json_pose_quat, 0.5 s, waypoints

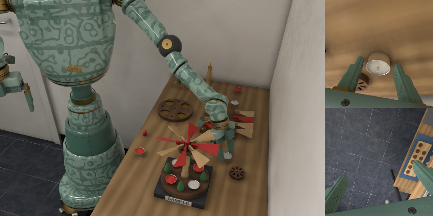R 469 -179 1100, 0 0 -100, 0 100 0, 110. L 549 543 824, 33 17 -93, -49 87 -1, 50. Base. Camera 1282 119 1631, -79 18 -59, 22 97 0
{"right": {"position": [0.469, -0.179, 1.100], "rotation": [0.001, 0.000, -1.000, 0.000], "gripper": 0.110}, "left": {"position": [0.549, 0.543, 0.824], "rotation": [0.184, -0.247, 0.950, 0.044], "gripper": 0.050}, "base": [0.000, 0.000, 0.000]}

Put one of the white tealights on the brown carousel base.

{"left": {"position": [0.550, 0.552, 0.828], "rotation": [0.189, -0.283, 0.939, 0.057], "gripper": 0.034}}
